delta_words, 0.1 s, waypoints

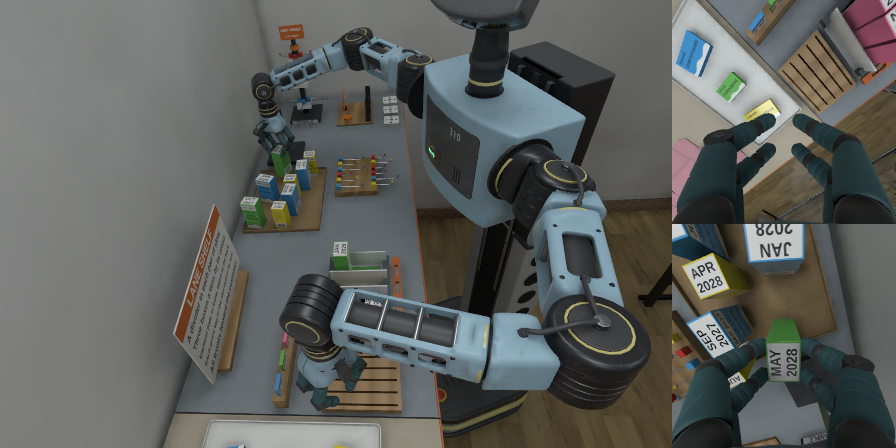R -280 730 1127, 0 100 0, -90 0 43, 31, tips 19 -24 130, 19 23 130, -19 23 130, -19 -23 130. L -78 639 279, 0 100 0, 75 0 66, 17, tips 19 16 131, 19 -16 131, -19 -17 131, -19 16 131. Base. Camera 1656, -8 70 71, 99 12 0

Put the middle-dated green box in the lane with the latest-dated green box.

R right 9 up 37 near 15 cw 5 close 14t500506498i500489497m500489497r500511497 L right 0 ccw 1 open 1t500500500i500500500m500501500r500499500 B500500500
